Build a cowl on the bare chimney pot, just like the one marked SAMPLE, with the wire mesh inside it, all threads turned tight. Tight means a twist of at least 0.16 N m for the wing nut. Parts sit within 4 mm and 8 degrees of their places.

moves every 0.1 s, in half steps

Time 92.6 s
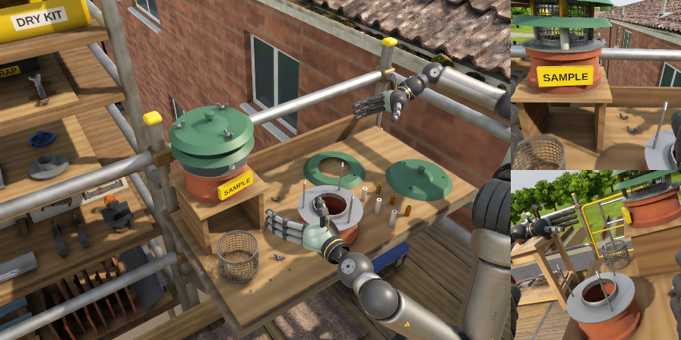C539 R594679543427507432435524572126t500425645i523574647m500574647r477574647e712680550 L520685438451508587587504549126t500576645i523426647m500426647r477426647e612723360

R501498498 L502498499
Ri500503499r500503499
Ri500511495r500511495
Ri500517491r500517491
Ri500521487r500521487
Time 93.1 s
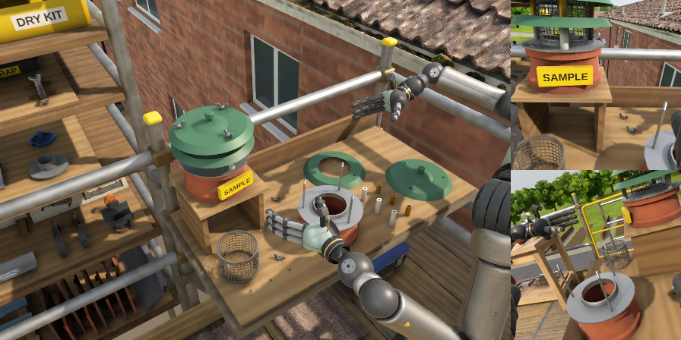C539 R594679543427507432435524572126t500425645i523583643m500574647r477583643e712680550 L520685438451508587587504549126t500576645i523426647m500426647r477426647e612723360

Ri500517489r500517489
Ri500511492r500511492
Ri500507494r500507494
hold
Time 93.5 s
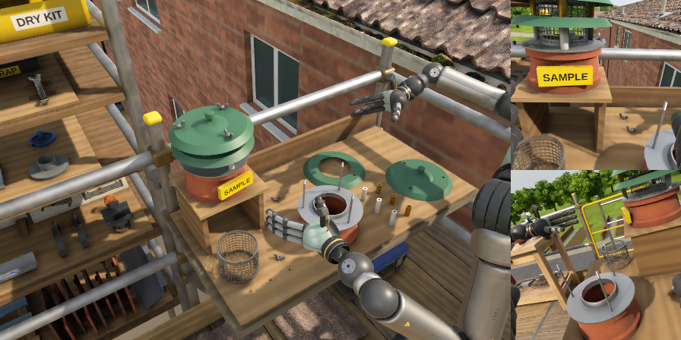C539 R594679543427507432435524572126t500424645i523600631m500574647r477600631e712680550 L520685438451508587587504549126t500576645i523426647m500426647r477426647e612723360

hold
L490494516497508497500
L474488545489522493500
L461488562482530489500
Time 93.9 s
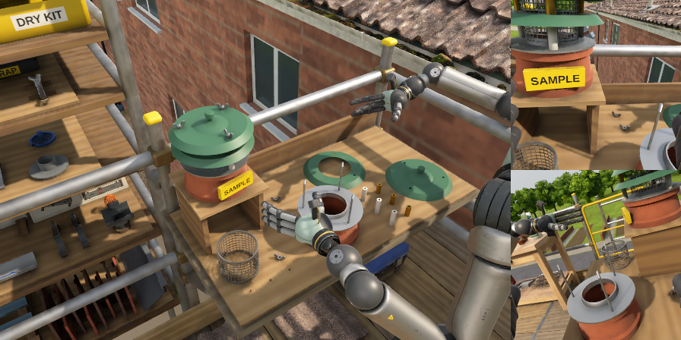C539 R594679543427507432435524572126t500424645i523602629m500574647r477602629e712680550 L517684445461514591592503539126t500576645i523426647m500426647r477426647e602721358

L456496559475528485500
L454502542469520484500e359404454
L454506525464512486500e375392455
L466506510472506490500
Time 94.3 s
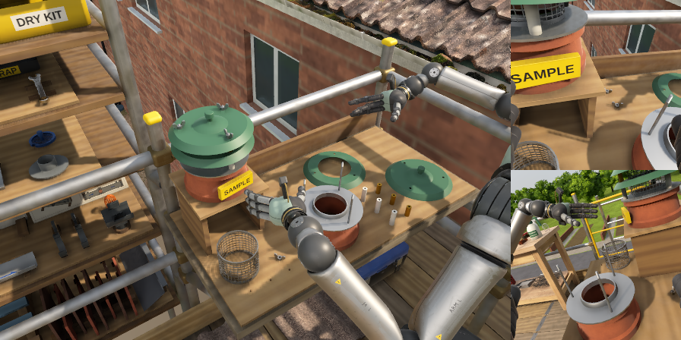C539 R594679543427507432435524572126t500424645i523602629m500574647r477602629e712680550 L507686453476538589597500526126t500576645i523426647m500426647r477426647e571702350

hold
R504498499 L498498499
L502498499
hold
hold
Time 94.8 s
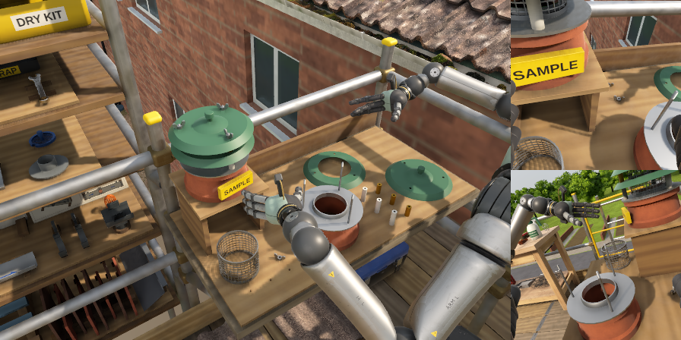C539 R594679543427507432435524572126t500424645i523602629m500574647r477602629e712680550 L506686453477541588597500525126t500576645i523426647m500426647r477426647e567698350

hold
L504496499
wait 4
R502500499502500501500
R502500499505500503500
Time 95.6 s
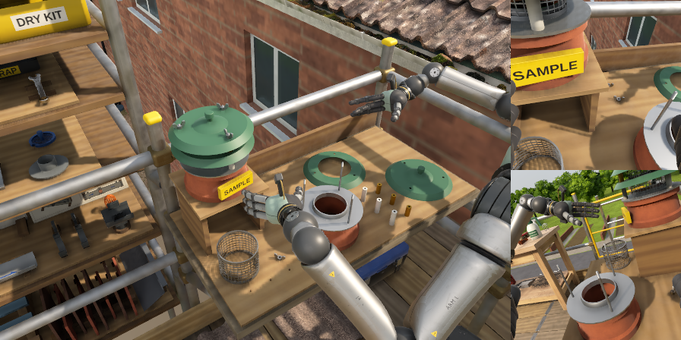C539 R594679543427507432435524572126t500424645i523602629m500574647r477602629e712680550 L506686453477541588597500525126t500576645i523426647m500426647r477426647e567698350

R502498499511500505500
R504498499515500506500
R504500501518498509500
R504502501520498510500
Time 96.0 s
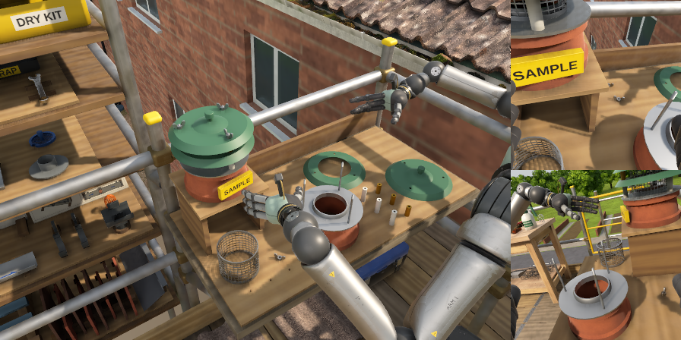C539 R594679543427511433434513574126t500424645i523602629m500574647r477602629e713678551 L506686453477541588597500525126t500576645i523426647m500426647r477426647e567698350

R504502501524498512500
R504500501529498514500
R504500499533496515500
R506502502535496516500e498488506
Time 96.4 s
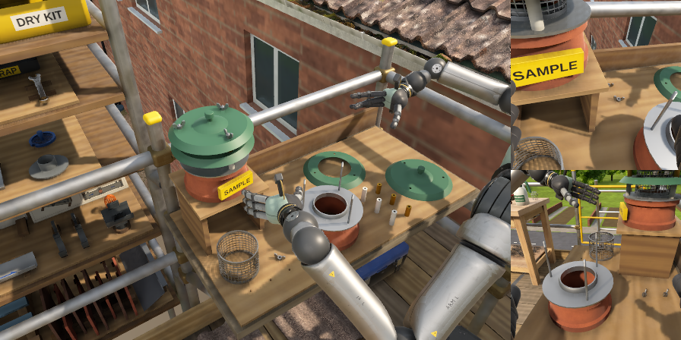C539 R594680544427516434432494573126t500424645i523602629m500574647r477602629e714675552 L506686453477541588597500525126t500576645i523426647m500426647r477426647e567698350

R507502504539496518500
R507502504542494520500
R507502504546490521500
R509504506548490521500
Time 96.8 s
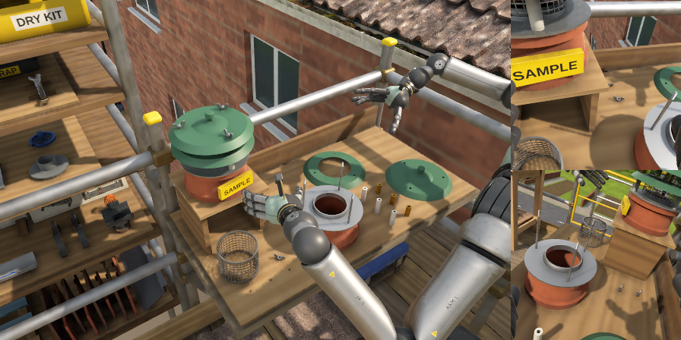C539 R595681545427527437432460562126t500424645i523602629m500574647r477602629e716671553 L506686453477541588597500525126t500576645i523426647m500426647r477426647e567698350

R510504509552488522500
R512504509554486523500
R514506510556484523500
R513506512558482524500
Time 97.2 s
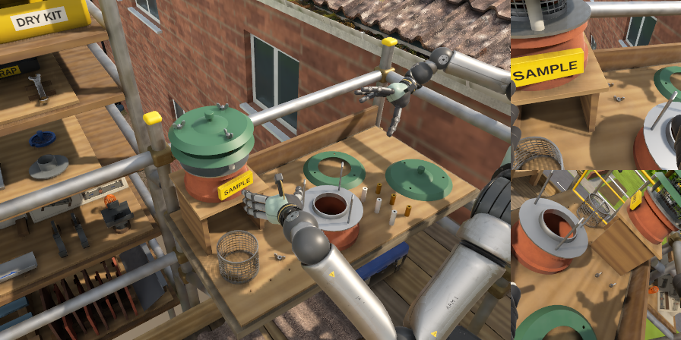C539 R597683547427539443437429533126t500424645i523602629m500574647r477602629e718665555 L506686453477541588597500525126t500576645i523426647m500426647r477426647e567698350

R515504514562480525500
R516504517564478523500
R518506517565476521500
R520506520565474521500
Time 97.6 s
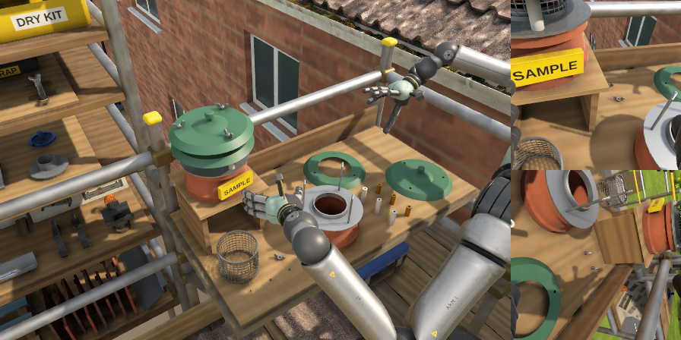C539 R600684551428549451447415492126t500424645i523602629m500574647r477602629e722659556 L506686453477541588597500525126t500576645i523426647m500426647r477426647e567698350

R522504520567470522500
R525504523567468520500
R525504523568466516500
R527502524568466516500
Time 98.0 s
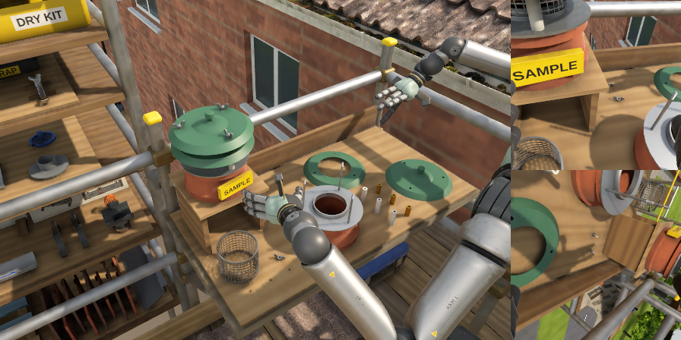C539 R605686557430562464471429435126t500424645i523602629m500574647r477602629e726654556 L506686453477541588597500525126t500576645i523426647m500426647r477426647e567698350

R529502524569464514500 L502498499
R530502527569460512500
R530500527570458510500
R532502529568458508500e522472495
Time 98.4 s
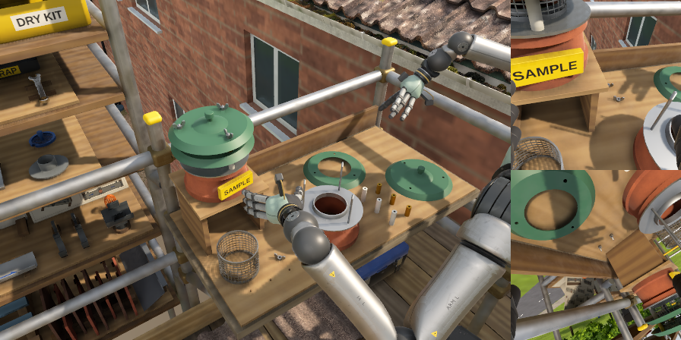C539 R611687563432570479500470404126t500424645i523602629m500574647r477602629e730650555 L506686453477541588597500525126t500576645i523426647m500426647r477426647e567698350

R532500527567458505500e521470497
R534498528565458503500e519480497
R535500526564458500500e523482492
R535498526563456498500
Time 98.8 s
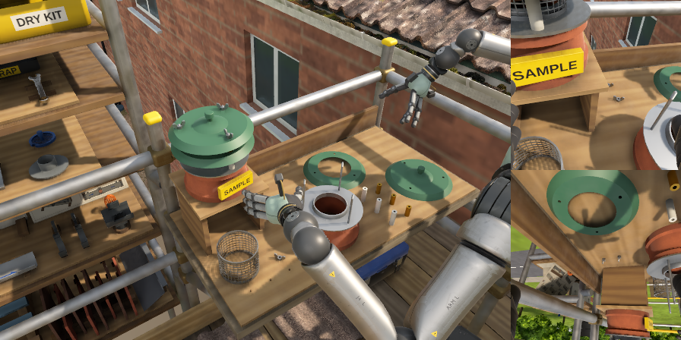C539 R618688569435576493531519407126t500424645i523602629m500574647r477602629e736644553 L506686453477541588597500525126t500576645i523426647m500426647r477426647e567698350

R535496526563456496500
R535496524560456493500
R535496524558456491500e519482491
R533496523556458490500e521482491
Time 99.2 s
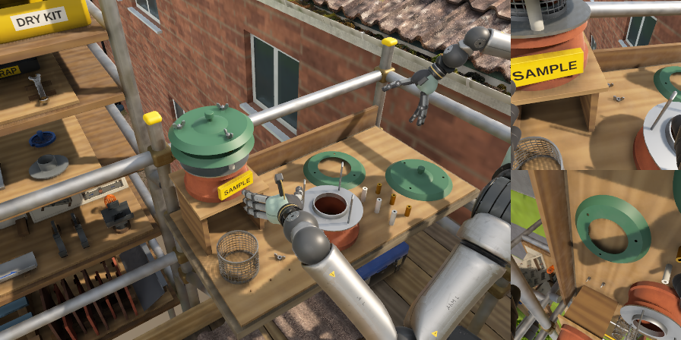C539 R625687575438579507559552439126t500424645i523602629m500574647r477602629e741641551 L506686453477541588597500525126t500576645i523426647m500426647r477426647e567698350

R535496524554458490500e521488489
R534496519551458487500e521490491
R534494519549460486500e517490490
R533496517548462484500e521494491
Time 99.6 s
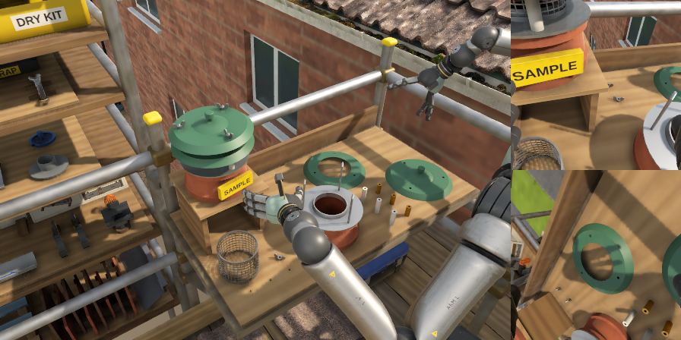C539 R633686581442579519577561483126t500424645i523602629m500574647r477602629e746639549 L506686453477541588597500525126t500576645i523426647m500426647r477426647e567698350

R531496515546462483500e519494491
R529494514541464484500e517494490
R528496512540466484500
R526496511538470483500
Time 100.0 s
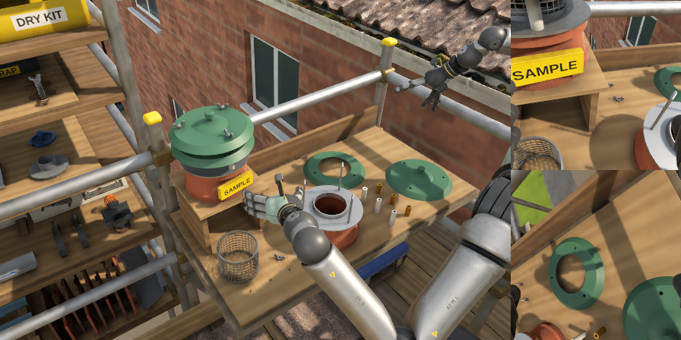C539 R638686584444578528583552519126t500424645i523602629m500574647r477602629e750638546 L506686453477541588597500525126t500576645i523426647m500426647r477426647e567698350

R527496509533472484500
R525496509531472483500
R523496508529474483500
R519496507527476484500e510494492
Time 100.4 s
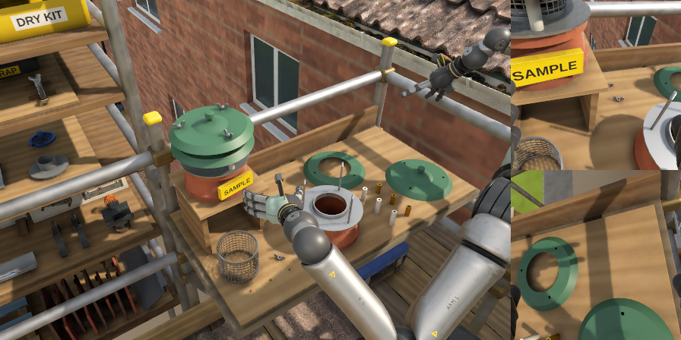C539 R644685587448577537580530551126t500424645i523602629m500574647r477602629e753638545 L506686453477541588597500525126t500576645i523426647m500426647r477426647e567698350

R517496507524478486500e512496493
R515496504521480489500e510498492
R516500502520484489500
R514496502517486490500
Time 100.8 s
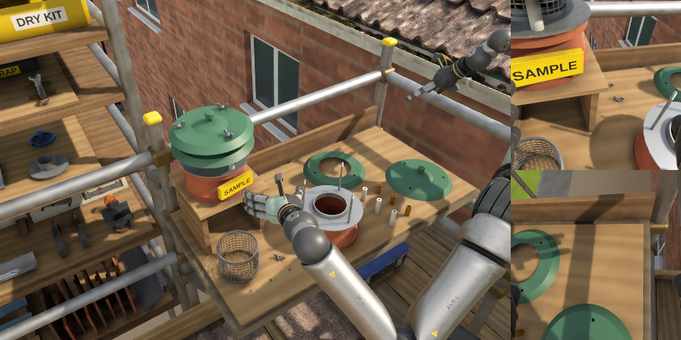C539 R647685588449575542574513566126t500424645i523602629m500574647r477602629e756638543 L506686453477541588597500525126t500576645i523426647m500426647r477426647e567698350

R512498501513488491500
R510498503510490492500
R508498500510492494500
R506498500507494496500
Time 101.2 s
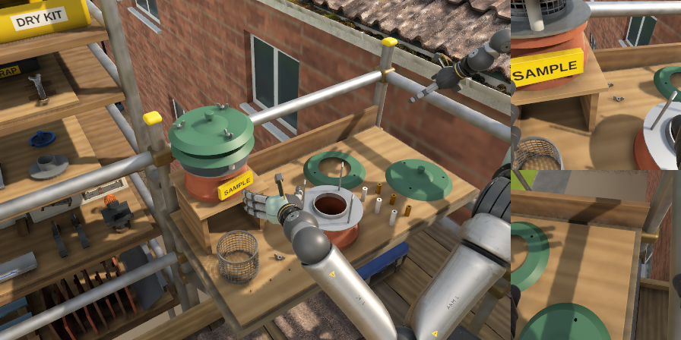C539 R649685589450575544569502573126t500424645i523602629m500574647r477602629e757638542 L506686453477541588597500525126t500576645i523426647m500426647r477426647e567698350

R504498499505496497500
hold
R502498499
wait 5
R503496497
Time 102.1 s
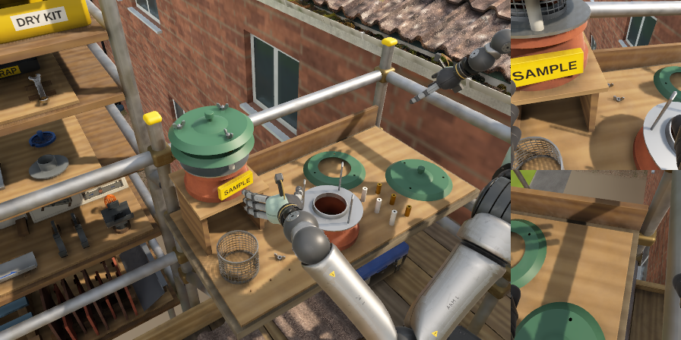C539 R650685589450574545567500574126t500424645i523602629m500574647r477602629e757638542 L506686453477541588597500525126t500576645i523426647m500426647r477426647e567698350

hold
hold
hold
B500501500
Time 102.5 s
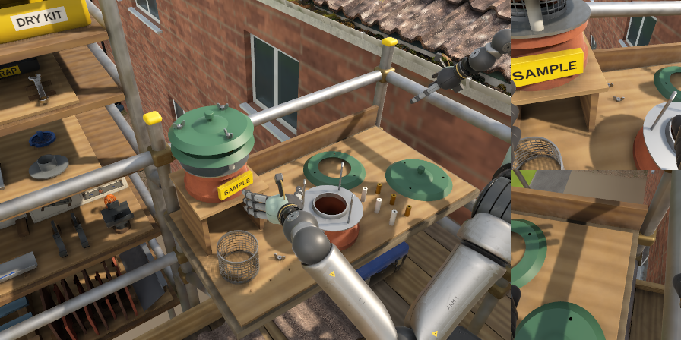C539 R650684589450574545567500574126t500424645i523602629m500574647r477602629e758638542 L506686453477541588597500525126t500576645i523426647m500426647r477426647e567698350

B497506500
B493516500
B489527500
B485537499
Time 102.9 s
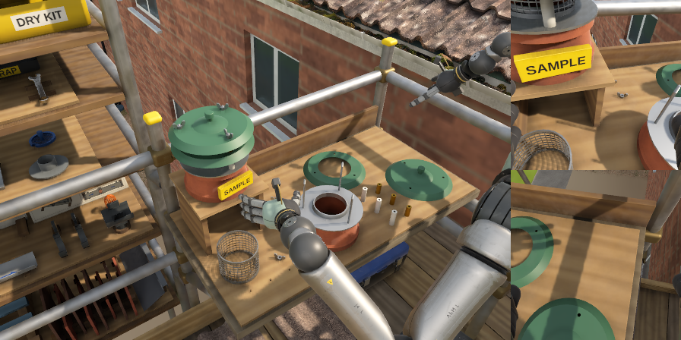C539 R647685581450574545567501574126t500424645i523602629m500574647r477602629e755638536 L503685446477541588597500525126t500576645i523426647m500426647r477426647e564698344

B481545499
B478552500
B476556500
B475559499
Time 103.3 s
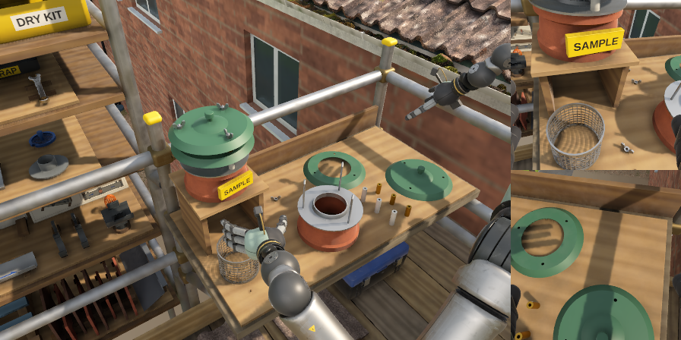C539 R638684561450574545567500574126t500424645i523602629m500574647r477602629e745638514 L494686426477541588597500525126t500576645i523426647m500426647r477426647e555698322

B474561499
B475560500
B476558500
B478553499
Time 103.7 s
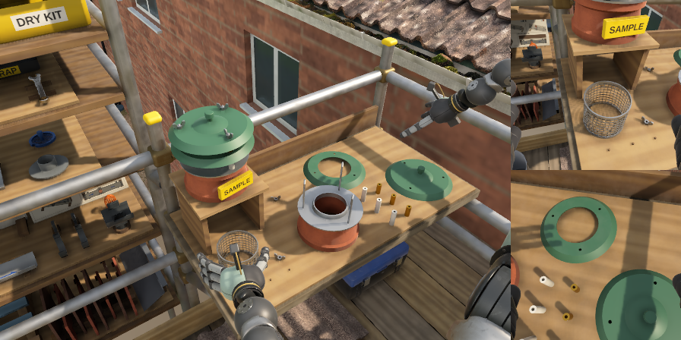C539 R625684532451574545568500574126t500424645i523602629m500574647r477602629e734638488 L481686397477541589597500525126t500576645i523426647m500426647r477426647e543698297

B480547499
B483539500
B487531501
B492520500
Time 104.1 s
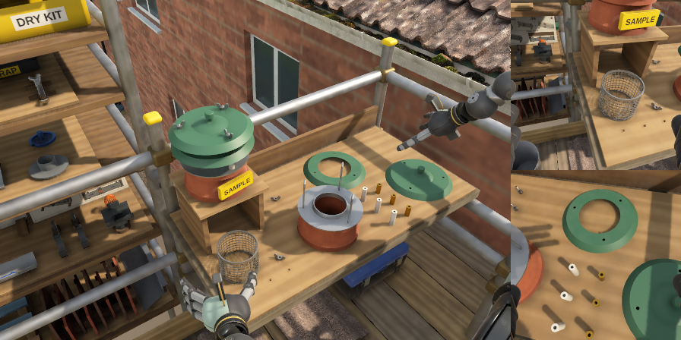C539 R618684516451574545568500574126t500424645i523602629m500574647r477602629e726638471 L474686381477540589597500525126t500576645i523426647m500426647r477426647e535698279

B496510500
hold
hold
hold
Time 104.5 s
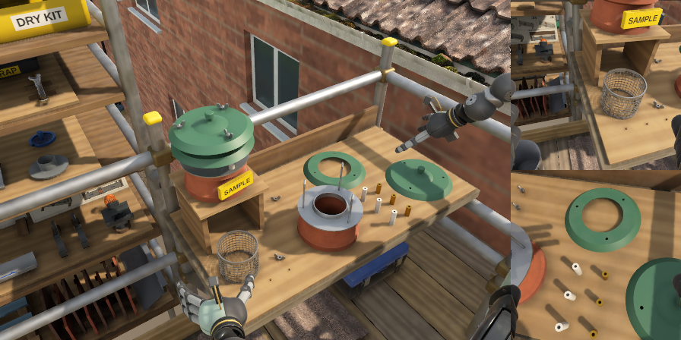C539 R618685516451574545568500574126t500424645i523602629m500574647r477602629e725638468 L473686381477541588597500525126t500576645i523426647m500426647r477426647e534698277

hold
hold
hold
hold
